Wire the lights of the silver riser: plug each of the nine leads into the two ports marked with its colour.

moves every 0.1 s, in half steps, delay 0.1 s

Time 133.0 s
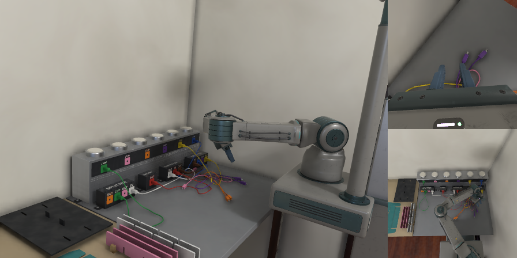C512 R558620631550586506511500401030e531561540

R520530469499562498500e503514537
R516526477499546498500e503512522
R510518486500530500500
R504508492499514503500
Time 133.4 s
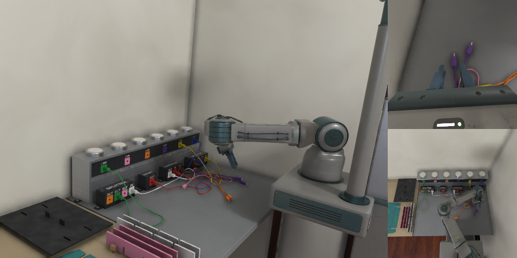C512 R562626626549586486472500404030e531564546

hold
R500500500500500500500
hold
hold
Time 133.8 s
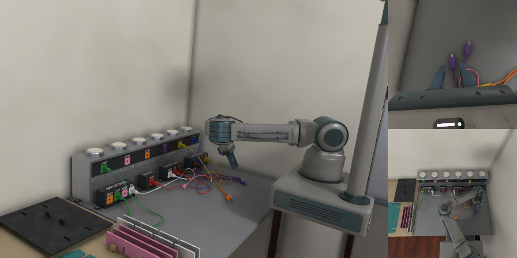C512 R562627625547587484468500405030e531564547

R504510499
R509524496500502500495
R518542495
R521550495500502500500e503532498
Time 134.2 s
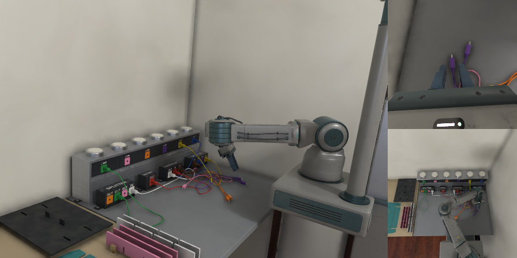C512 R563630625547587484467500405025e532565547

R517548496
R508538497
R504524499
R502514499500500500475
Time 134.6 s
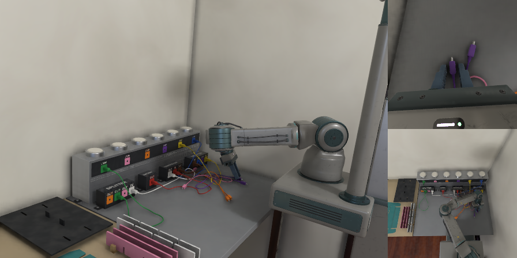C512 R566639624547586483467500406025e532571548

hold
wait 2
R499502498
R499494498
R499480498498498501500
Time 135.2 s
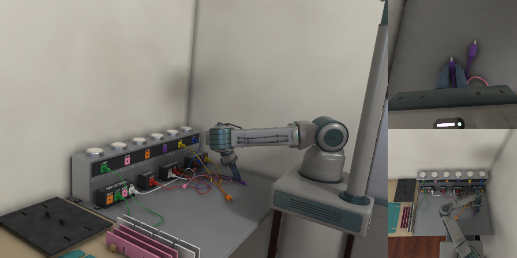C512 R566640624548586484467501406012e532571548

R497462502500488500500
R493454507500474500500e496484476
R489456512500456500500e496488462
R486462515500442500500e496488452
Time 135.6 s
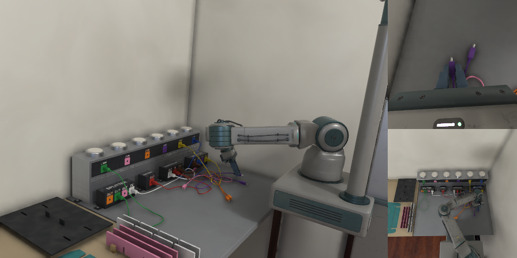C512 R565633625548587488476500403012e532568545

R482468517503434501500e497486446
R482474520503432501500e499482448
R482480520502432499500e500484454
R482482520500434500500e501484456
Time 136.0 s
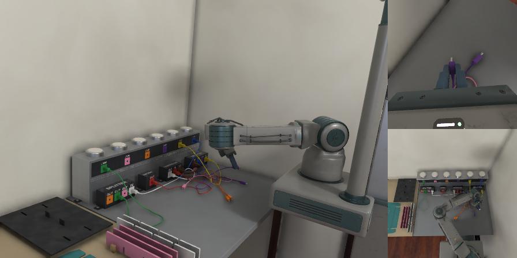C512 R562626628549587510521500402012e531565535

R480484521501432502500e502480460
R480486521501432502500e503478464
R480490521502432499500e503474472
R479494522502432499500e501466480
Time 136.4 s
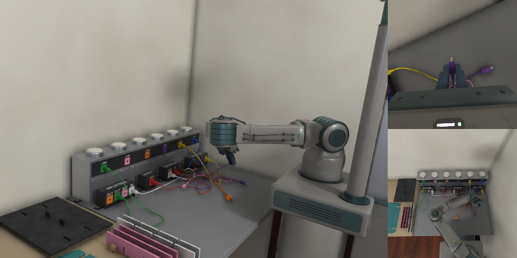C512 R558623632538587532565500424012e531561527

R479498522500432500500e500458490
R477496523501432502500e501458504
R478496525501432502500e500464510
R477498523502432499500e500472522
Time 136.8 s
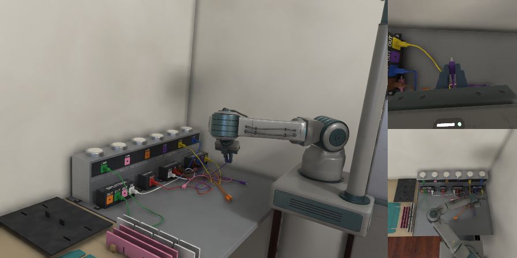C512 R553622637518587546593500463012e532553525

R475500524502432499500e499486530
R475502527502432499500e496504537
R475506527500430500500e495518547
R476510526501430502500e496528555
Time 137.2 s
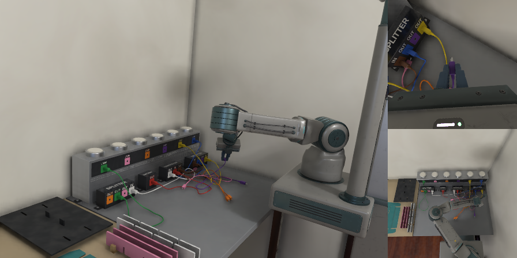C512 R548622642495587550599500511012e531550530

R478516525503430501500
R476520526503432501500
R473530528500434500500
R470534530500438500500e508536576
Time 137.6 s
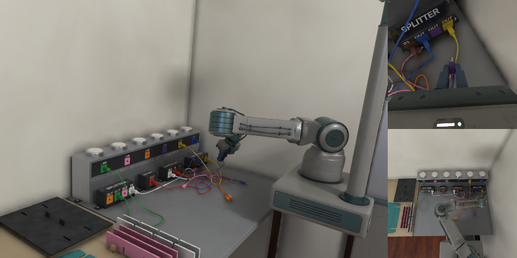C512 R543626647471587541582500558012e531556543

R474530525500452500500e509532559
R481522518501470502500e508524540
R491512508501486502500
hold
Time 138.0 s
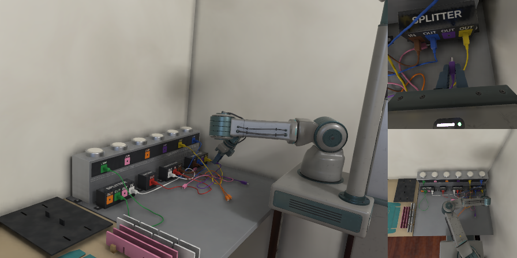C512 R538632653459587528557500582012e533562556

hold
hold
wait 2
R499498498
hold
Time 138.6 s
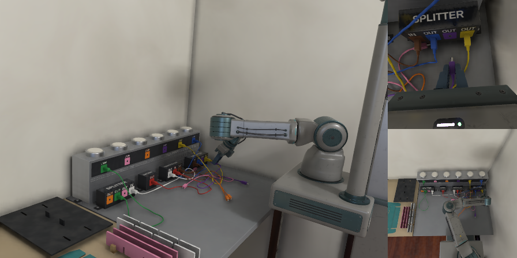C512 R538633653458586528556500583012e533563556

hold
hold
R488502508
R475506517
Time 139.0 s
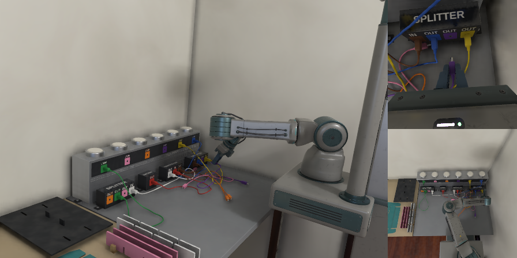C512 R537632653458586528556500583012e533562556

R465508526501500502500
R460506530502500503500
R460502527e503510512
R467500520
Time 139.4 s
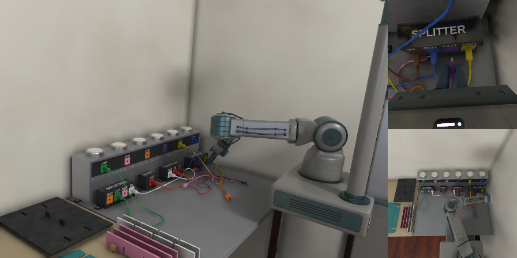C512 R530634658457586528555501583012e533563559

R475500517
R478500515
R480498513
R480498513
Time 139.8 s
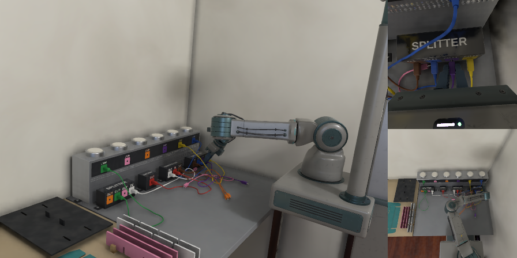C512 R526634661458586528555501583012e534564561

hold
R487498509
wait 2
R495498503
R502498499
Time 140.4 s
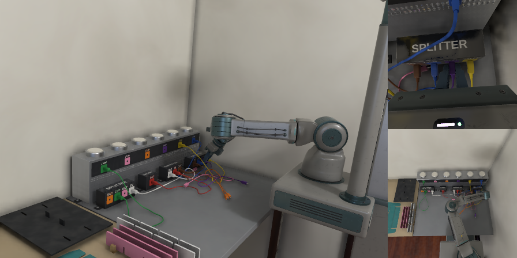C512 R525634661458586527555501583012e534563561

R503498498
R503498498501502502518
hold
R502498499
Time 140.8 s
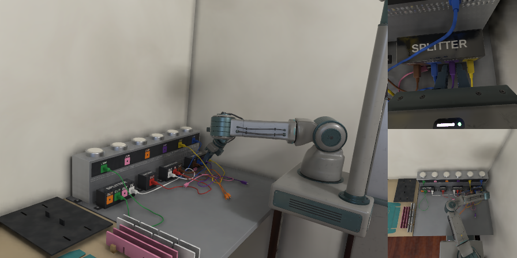C512 R525634661457586529556500583029e534563561

hold
R500500500
R505492497
R510480493500500500497
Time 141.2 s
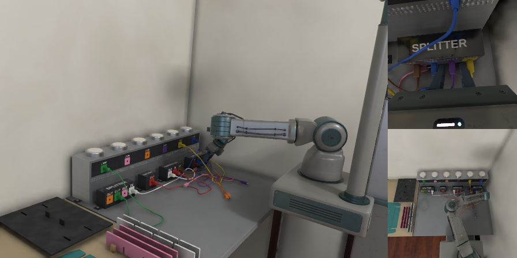C512 R525634661457586529556500583030e534563560

R522462483499506498500e494484477
R533450470498516497492
R542446455497530495500
R545450445494544494500
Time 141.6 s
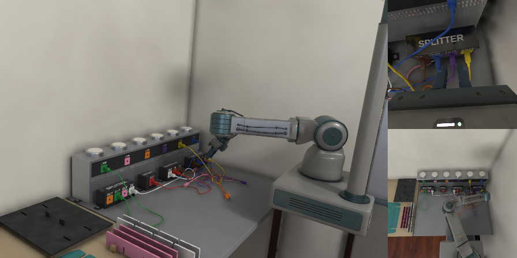C512 R531625656461586531562500578021e533559556

R538458445490554492500e492464421
R529468449489560491500e497470425
R524480453487564492500e500476432
R524486450487564495500e502482438
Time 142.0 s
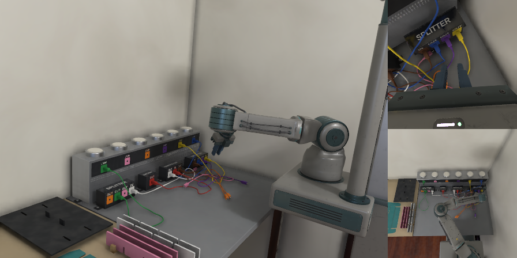C512 R538617645479590538588500548021e531551540

R527494448485564496500e503486447
R531500445485564496500e504494459
R534504443486564497500e504498463
R536510442486564500500e504500466
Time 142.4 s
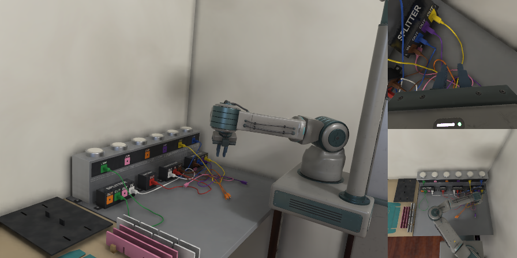C512 R544616634499594534600500503021e531548529

R536518442485564503500e503502476
R537526444485564503500e502508477
R533536446488562503500e502512484
R531542450489556505500e500514490
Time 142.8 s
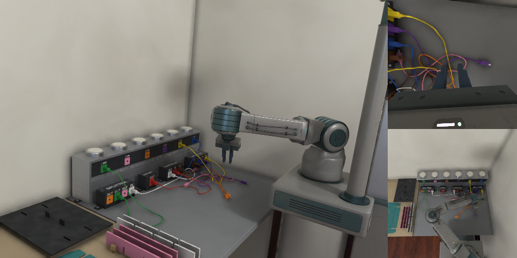C512 R551620622511597523591500458021e532549523

R522538461492542506500
R515528475495528503500
R507514488
hold
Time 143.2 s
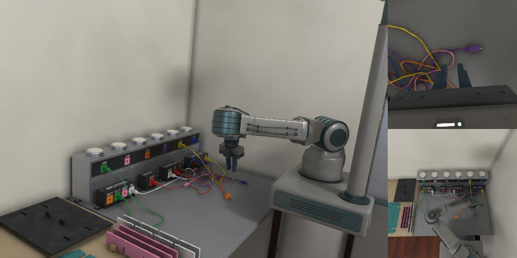C512 R556627615513598516576500435021e532551521

hold
hold
R504512502500502500500
R507526507
R511542512e496528519
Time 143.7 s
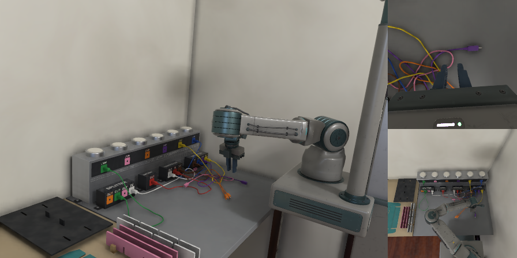C512 R556628615513598515575500434021e532551521

R512548514500502500500e495536521
R510544508
R505534504
R503522501
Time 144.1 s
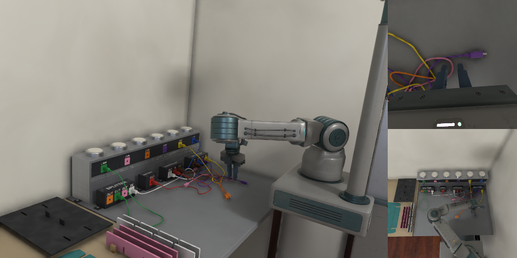C512 R558637617513598515574500433021e531557525

R500514500
hold
hold
R500500500500500500479
